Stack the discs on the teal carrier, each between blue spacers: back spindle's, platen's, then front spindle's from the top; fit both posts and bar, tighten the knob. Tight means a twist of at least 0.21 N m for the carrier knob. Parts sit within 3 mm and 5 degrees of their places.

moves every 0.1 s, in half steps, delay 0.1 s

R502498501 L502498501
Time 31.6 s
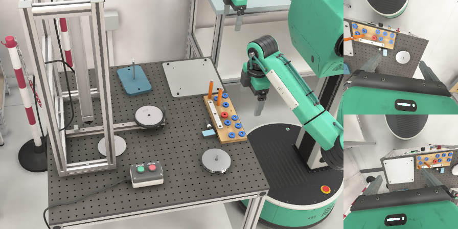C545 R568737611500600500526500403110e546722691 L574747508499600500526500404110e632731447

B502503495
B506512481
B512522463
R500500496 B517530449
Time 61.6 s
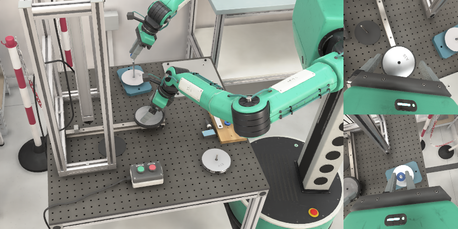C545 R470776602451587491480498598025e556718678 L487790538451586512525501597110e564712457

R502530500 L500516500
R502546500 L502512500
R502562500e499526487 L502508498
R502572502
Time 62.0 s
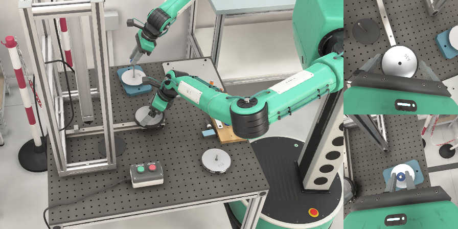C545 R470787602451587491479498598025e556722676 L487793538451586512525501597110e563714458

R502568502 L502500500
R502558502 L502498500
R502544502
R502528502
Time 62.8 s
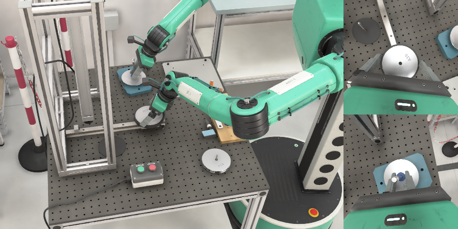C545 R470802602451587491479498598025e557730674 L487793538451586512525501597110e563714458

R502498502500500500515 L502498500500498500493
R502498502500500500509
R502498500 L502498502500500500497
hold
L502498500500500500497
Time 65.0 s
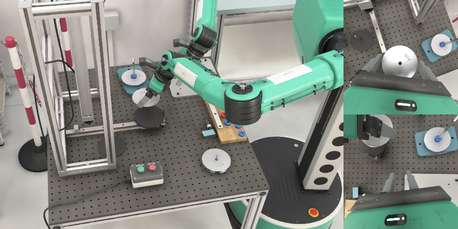C545 R519785570454587481461499592034e555725671 L483779552451586513527501596104e556707469

R592500433498490500500e487516446 L485478564
R592500433498490500500e488518440 L480476576502504500500
R592500433500488500500e487514434 L478474587502504502500
R591500435500488500500 L477472593500504502500
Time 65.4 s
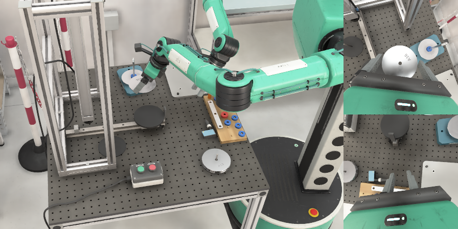C545 R539785555455586477453499588034e552728657 L478774568452586515530500596104e551706483

R591500435500488500500 L478472594500504500500
R591500435500488500500 L477472593500504500500
R592502433500488500500 L477478593502504502500
R589512435498488500500e505518419 L481494584502504502500
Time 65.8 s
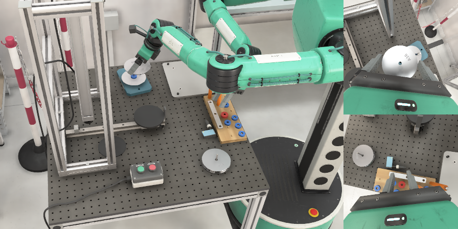C545 R562785539458586473444499583034e551733639 L472768591452586516533500594104e547706503

R584526438498490500500e510524422 L483512570500504502500
R570546449500492500500e517538436 L488518547
R555558460500492500500e520542453 L495514525
R536548475 L498506510502500500500
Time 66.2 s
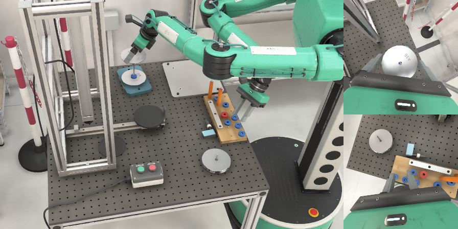C545 R577795527460586469439499579034e554740624 L469772602452586517534501594104e546709516

R519532488 L502502502
R507516495
hold
hold
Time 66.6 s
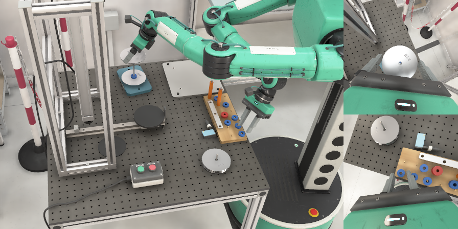C545 R579799525460586469438500579034e556743622 L469772603452586518534500594104e546710516

R502498502
hold
hold
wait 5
R496508497 L504502499
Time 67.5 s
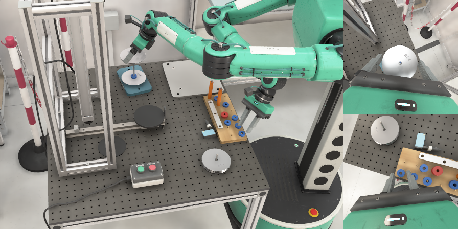C545 R579799526460586469438500579034e556743622 L469772603452586518534500594104e546710516

R491516492 L504506499
R491518492500498500500 L504510499
R495516493 L504514499498500500500
R498514498 L504522499
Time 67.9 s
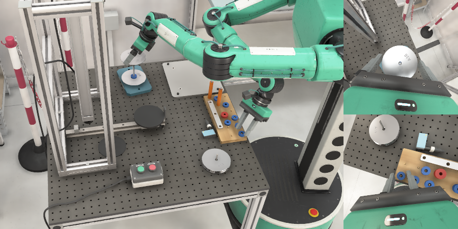C545 R577803524460586469437500578034e556745622 L469775602453586517534500594104e546711516

R502508500 L502530500e502518509
R502504500 L502546500e501526515
L502560500e506534511
L502564500e505540515
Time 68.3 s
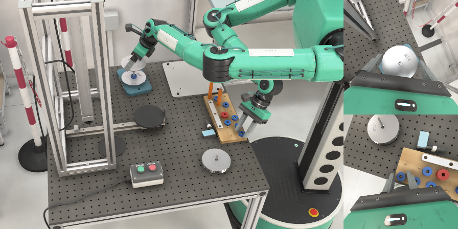C545 R577805524460586469437500578034e557745622 L469785602453586517535500594104e547716518

L502562498e507540514
L504550499e505532513
L504534501
L502520500
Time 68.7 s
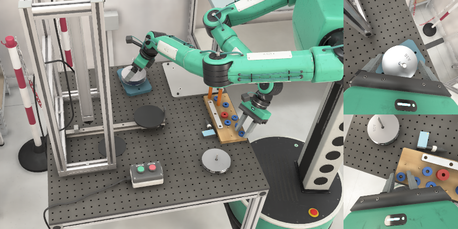C545 R577805524460586469437500578034e557745622 L469797602453586517534500594104e548723520

L502512500
hold
hold
hold
R500498500502500500493 L502500498500500500514
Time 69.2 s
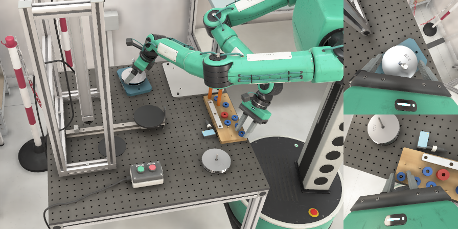C545 R577805524460586469437500578034e557745622 L469798602452586517534501594104e548724520

hold
L502500500
R502500502500500500495
hold
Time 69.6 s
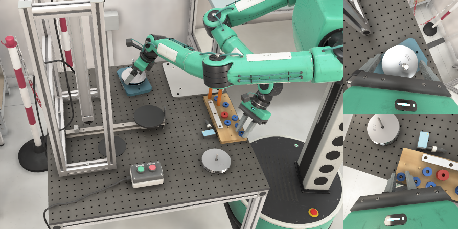C545 R577805524460587469437499578025e557745622 L469799602452586517535500594110e548724520

hold
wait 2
R502486500500500500492 L509486496
R499470504 L517472489
R485450515500504500500 L525456470
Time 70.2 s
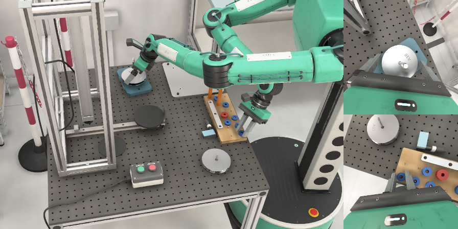C545 R577803524461587469437499578025e556744622 L470797602452586517534501594110e547722517

R465440530500506500500 L533446450
R449444549500508500500e477456563 L535442430
R437454567500510500500 L538450416
R433464576500512500500 L542464407500496498500
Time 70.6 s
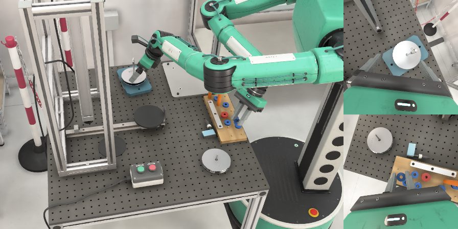C545 R568791532459587471441500581025e552735634 L477786589452586517534501594110e548713498

R432470580500512502500 L547478402500494498500e521474400
R432470580500512502500 L549490402498494500500
R430468579500512500500 L551496400498492500500
R429470577500512500500 L553500401500492498500
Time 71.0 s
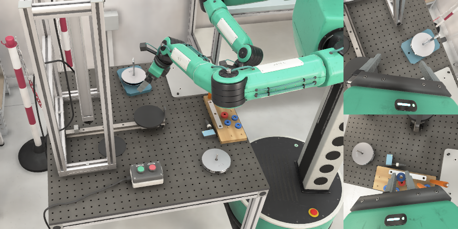C545 R552784550456586474449500586025e551729655 L486782568451586515531501595110e554709476

R428470573502512500500e508464577 L551498400500492500500
R424470570502512500500e510462568 L555498403498492500500
R419468565500512500500 L559498404498492498500
R416470560500514500500 L564498409500492498500
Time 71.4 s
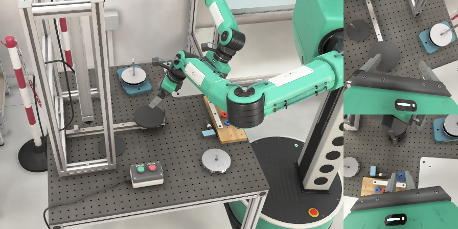C545 R535778566455587479457499590025e554722671 L498781546450586512525501597110e565708456

R413470555500514502500 L569498412500492500500
R410470549502512502500e508474530 L574498417500492500500e564494428
R407470546502512500500e504472519 L578498422500492500500
R405470544500512500500 L581500425500492498500
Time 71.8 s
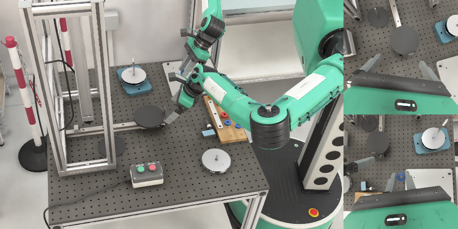C545 R515772577452586484466499594025e556716678 L513781527449586509519500598110e580707438

R406470542500512502500 L585500428498492498500
R405474544500512502500 L586498430498492500500
R405482546500510500500 L586498432500492500500
R408498550500508500500 L584510432500492498500
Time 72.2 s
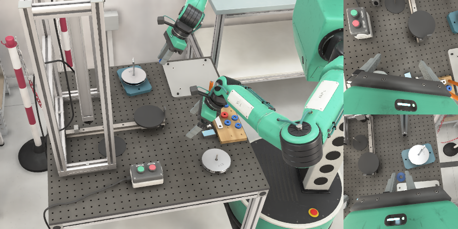C545 R493766587452587489475499597025e556714679 L531781511449586506513501599110e600708425

R412512551500506502500e499504496 L577526432500494498500
R422526551500506502500e499506496 L563544444500494500500
R435532548e499518494 L548554457
R456530536e499520494 L528548471
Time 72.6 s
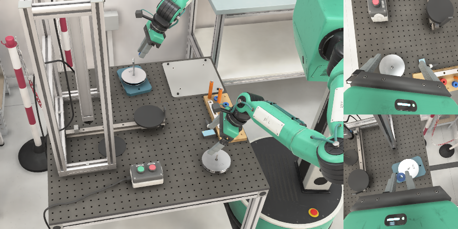C545 R475770598451587491479499598025e556716678 L546789497449586504508500600110e619711417

R475520521 L515532485498498500500
R492508511 L507514495
L504502499
R504498501
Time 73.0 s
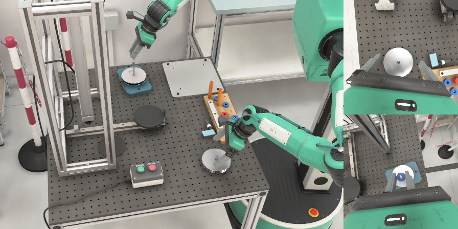C545 R469774602451587491479498598025e556717678 L549795493449586503507501600110e620711417

hold
hold
hold
L499498504
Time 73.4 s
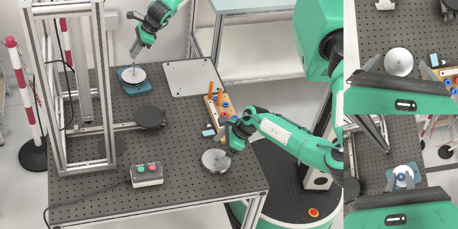C545 R469774602451587491479498598025e556717678 L549795493449586503507501600110e620711417

hold
hold
hold
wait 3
R502506502 L500510500
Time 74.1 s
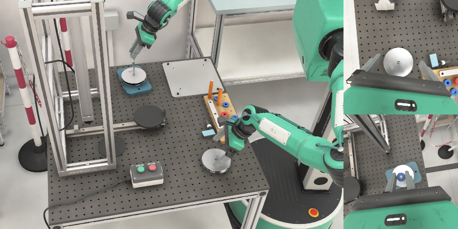C545 R469774602451587491479498598025e556717678 L549795493449586503507501600110e620711417

R502514500 L500524498
R502520500 L500530498
R502526502 L500528498
R502540502498500502500 L502520500
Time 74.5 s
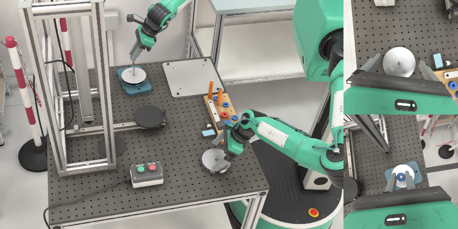C545 R469779602451587491479498598025e556720677 L548801493449586503507501600110e618713418

R502556502 L502512500
R502566502 L502506502
R502564500 L502502502
R502552500
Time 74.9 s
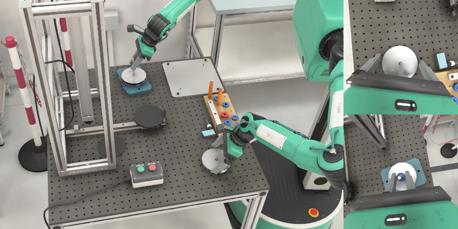C545 R469794602451586491479499598025e557727676 L548803493449586503507501600110e617714418

R502540502
R502524502
R504514503
hold
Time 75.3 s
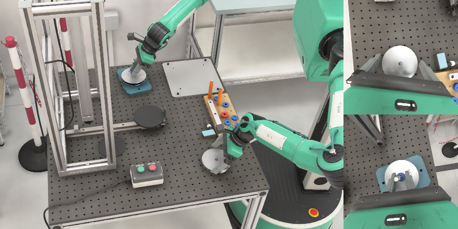C545 R469799602450586490479499598025e557730675 L548803493449586503507501600110e617714418

R502500502
hold
hold
R502498500500500500515 L502498502500500500493
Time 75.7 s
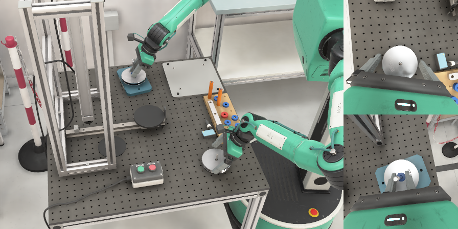C545 R469799602450586490479499598025e557731675 L548803493449586503507501600108e617714418

R502498500500500500509
L502498500500500500497
hold
hold
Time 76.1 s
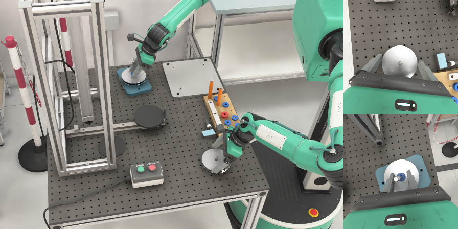C545 R469799602450586490479499598034e557731674 L548803493449586503507500600104e617714418

hold
R507486504 L502488502500500500492
R517472506 L502474502
R531452507e503472525 L501450504
R548440506 L498432508
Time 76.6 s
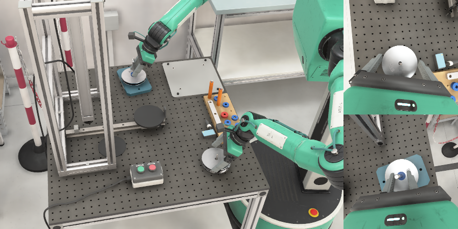C545 R472795602450586490479499598034e558727678 L548800493449586503507500600103e619712417

R571446492500498500500 L482424529500502500500e479476504
R590462478500496500500 L465428552500504500500
R599476476500494498500 L448450571500506500500
R603482476500494498500 L442472582500506500500
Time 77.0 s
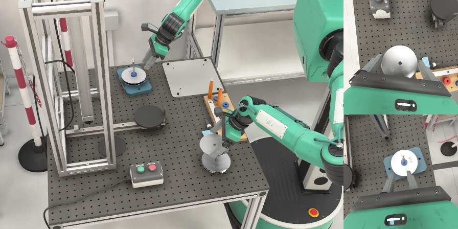C545 R488785599450586489477499597034e561723686 L543784501449586505509500600103e609708421

R607482477500494500500e510492520 L439480585500506502500
R609482478500494500500 L441480586500506502500
R609482476500494498500 L444480584500506500500
R607484475500494498500 L442482584500506500500
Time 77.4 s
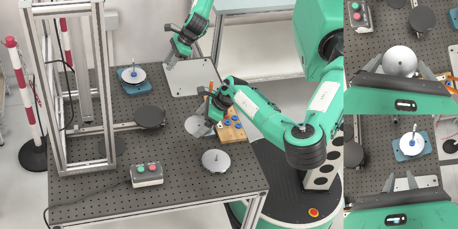C545 R511781594451586487473499596034e563722690 L529780519450586507514500599103e586707433

R607484475500494500500 L439482585500506502500
R607486475500494500500e495502493 L439480585500506502500e423488576
R607484477500494498500e491500484 L441482586500506500500e431486577
R607484475500494498500e488506479 L441482586500506500500
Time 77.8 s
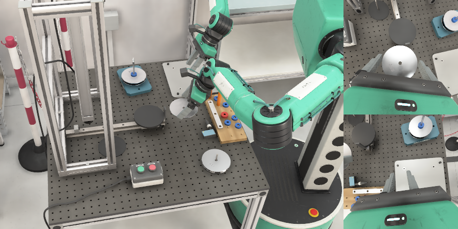C545 R534778588451586485469499595034e562723688 L515777538450586509518501598103e569705450

R608486473500494500500e484512468 L440482583500506502500
R606490471500494500500e480516457 L440480583502508502500
R600506464500494498500e476522438 L442480584502508500500
R591526456502494498500 L442480584500506500500
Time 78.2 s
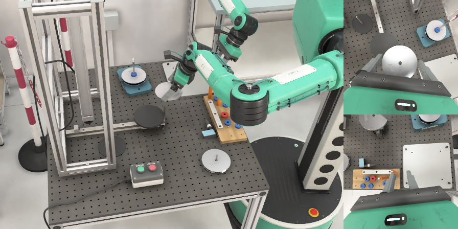C545 R557775582452586482464500593034e558726678 L502773557451586512523500597103e558703467

R564552448 L440482583500506502500
R536574444500498500500 L440482583500506502500
R513580450 L440480583502506502500
R498574459498498500500 L442480584502506502500
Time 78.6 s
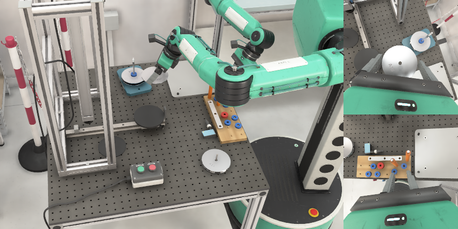C545 R569788570453586482462499592034e556739663 L488770576452587513528501596103e550703486

R494554470e506526481 L442484584500506502500
R496532481e502512488 L440488583500506502500
R500514492e501504496 L446502574500506502500
L454518562502504502500
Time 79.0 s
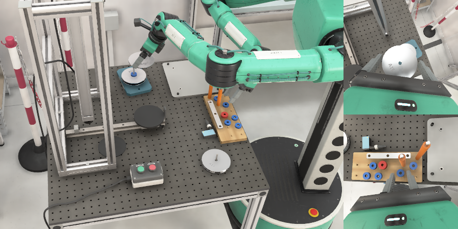C545 R568799565453586481461499592034e557744659 L475767594452587516532501595103e546706507

L469522541502504502500
L484518519
L495508505
hold
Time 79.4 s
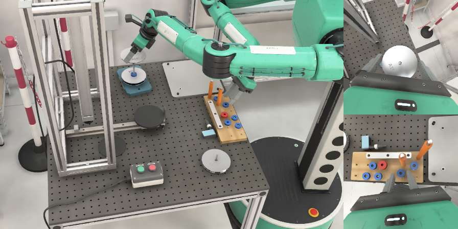C545 R568799565454586481461500592034e557744659 L469772603452586517534500594103e546710516

hold
L502498498
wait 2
L504498499
R503500496 L505498497
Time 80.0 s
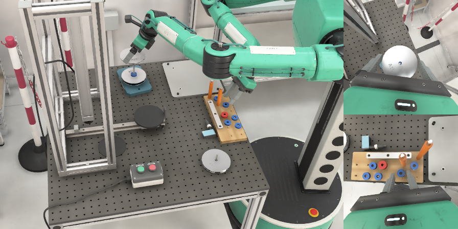C545 R568799565454586481461500592034e557744659 L469772603452586517534500594103e546710516

hold
hold
hold
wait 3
R494506499 L504504499
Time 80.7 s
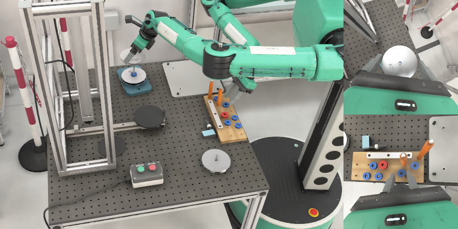C545 R568799564454586481461500592034e557744659 L469772602452586517534500594103e546710515

R488516498 L504512499
R491518496 L504518499
R493516496 L502522498
R496512497 L502534500e502520511
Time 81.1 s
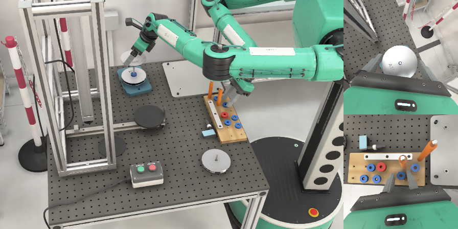C545 R566803564454586481461500592034e557745659 L469776602452586517534500594103e546712515

R500508498500502500500 L502550500e503526513
R502504498 L504560499e503534515
L502562498
R502500500 L502552498
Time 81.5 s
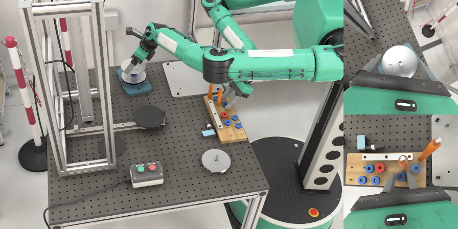C545 R565805564453586481462500592034e558746659 L469789602452586517534500594103e547719518

L502534498500500500500
L504520499
L502510500
L502504500
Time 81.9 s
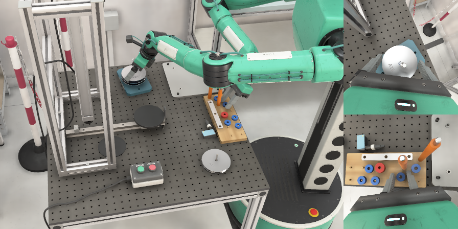C545 R565805564454587481462500592034e558746659 L469795602452586517534500594103e548722519

hold
hold
R502500498500500500493 L502500498500500500514
hold
R502498500500500500495
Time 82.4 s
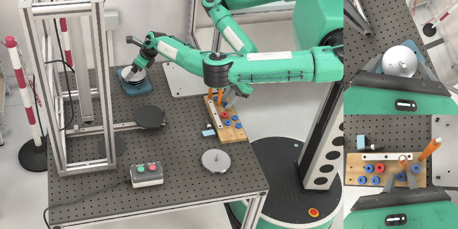C545 R565805564454587481462500592027e558746659 L469796602452586517534500594110e548723519

hold
hold
hold
R502486498500500500493 L509486496
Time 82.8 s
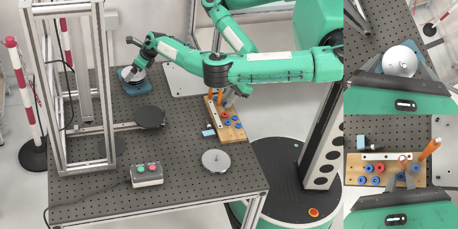C545 R565805564454587481462500592025e558746659 L469796602452586517534500594110e548723519

R504470503 L517472489
R509448516502500502493 L525454470
R512430531e488458526 L531444447
R514418542 L537444428e500458414
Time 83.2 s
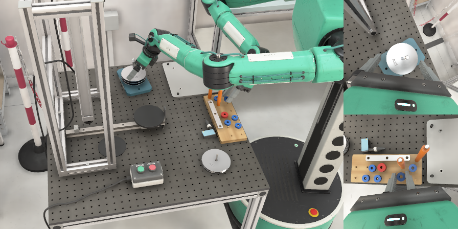C545 R567794567453586481462499592025e556740662 L474787596452586517534501594110e547717508

R509412547 L542450415500498498500e508458404
R485416550 L549466410500496498500e514470403
R457428548500502500500 L560482410500494500500e520480406
R430454543500504498500 L566498410498494500500
